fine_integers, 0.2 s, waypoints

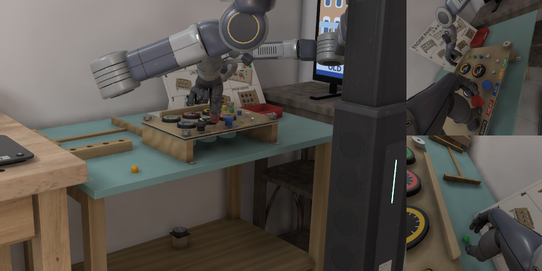R 646 -106 44, 0 0 -100, 77 64 0, 31, tips 15 24 124, 24 69 125, 7 70 126, -10 40 66, -21 39 59. L 386 45 115, 0 0 -100, -76 65 0, 22, tips 15 -28 124, 24 -65 125, 6 -65 125, -10 -43 56, -22 -41 51. Base. Camera -841 1024 500, 76 -58 -27, -61 -80 1
64638,-10646,4427,-13360,-28402,-14,3091,1501,2360,12432,2418,6947,12529,650,6954,12559,-974,4017,6572,-2128,3920,5945,38645,4530,11531,13192,-28459,-7,2210,1472,-2832,12433,2352,-6550,12507,578,-6534,12518,-1022,-4309,5580,-2188,-4144,5055,0,0,0

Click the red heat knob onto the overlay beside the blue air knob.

64635,-10640,4436,-13362,-28406,-4,3093,1515,2400,12430,2416,6952,12527,647,6959,12556,-980,4047,6549,-2105,3922,5952,38609,4553,11184,13195,-28469,5,707,1614,-4270,12037,2223,-5687,12246,554,-5845,12221,-1059,-4260,5555,-2144,-4145,5045,-1,1,0
